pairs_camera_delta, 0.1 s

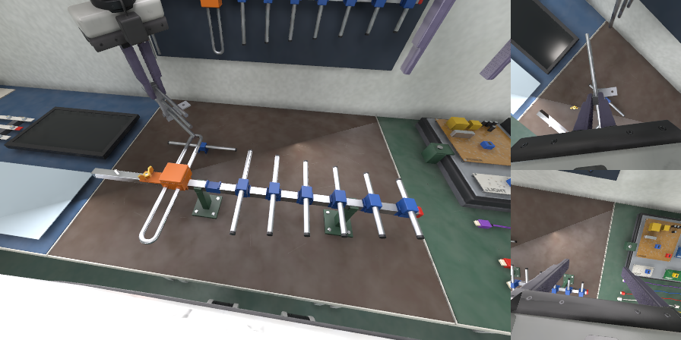R 348 -184 350, 0 62 78, 99 11 -8, 128. L -231 -184 450, -6 48 87, 74 -57 37, 13. Base. Head 8 52. Camera 433, 0 -62 -78

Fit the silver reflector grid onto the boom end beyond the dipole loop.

R: position x=+0 y=+0 z=+0 rotation rx=+0.0 ry=+0.1 rz=+0.0 | L: position x=-21 y=+16 z=-28 rotation rx=-1.0 ry=+5.4 rz=+7.6 grip=-13 | base forward=+0 left=+0 turn_left=+0.0
